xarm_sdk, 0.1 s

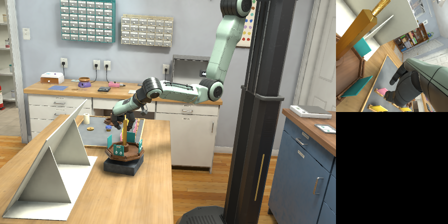R 590 93 114, -5 -36 -93, 95 -30 6, 9, tips 20 36 148, 21 77 150, 8 52 89, -13 49 80. Base. Camera 639 1329 601, -19 -93 -31, -98 18 6
arm.set_servo_cartesian([589.9, 93.4, 114.4, 176.2, 21.2, 71.2])
arm.set_gripper_position(67)
arm.move_thumb(19.7, 36.3, 148.5)
arm.move_index(20.6, 77.1, 149.6)
arm.move_middle(8.2, 51.9, 89.1)
arm.move_ring(-13.3, 48.5, 79.6)
base.move(0.0, 0.0, 0.0)

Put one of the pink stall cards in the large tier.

arm.set_servo_cartesian([597.9, 60.0, 99.2, 174.1, 26.9, 71.9])
arm.set_gripper_position(73)
arm.move_thumb(18.7, 36.3, 148.5)
arm.move_index(20.6, 76.1, 149.6)
arm.move_middle(8.2, 52.9, 90.1)
arm.move_ring(-13.3, 48.5, 80.6)
base.move(-0.1, 0.0, 0.0)
